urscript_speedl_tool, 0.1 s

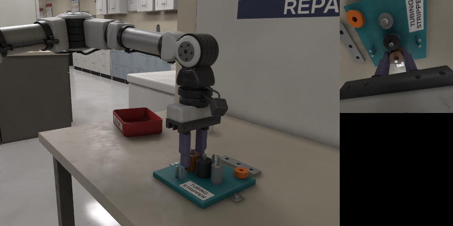R 54 255 576, 1 100 0, -78 1 -62, 31. Camera 292, 1 26 97, 100 -2 0

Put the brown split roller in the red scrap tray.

speedl(in_tool([0.000, -0.001, -0.131, 0.00, 0.00, 0.00]), a=5)
rq_move(255)
